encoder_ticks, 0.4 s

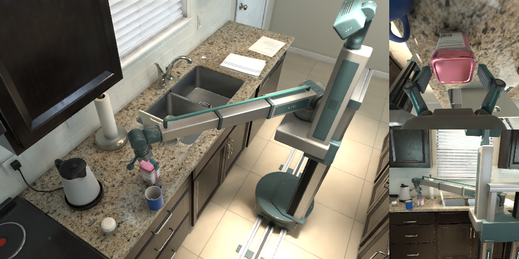R joints -56 94 264 264 -7 -104 145, 599 770 109, 0 -21 -98, 100 0 0, 92. Torso joints 684. Camera -81 1452 1281, 37 -61 -70, -85 -53 1
1409,3119,264,264,1968,864,3700,92,684

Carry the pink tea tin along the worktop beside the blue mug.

1409,3130,264,264,1968,853,3698,96,684
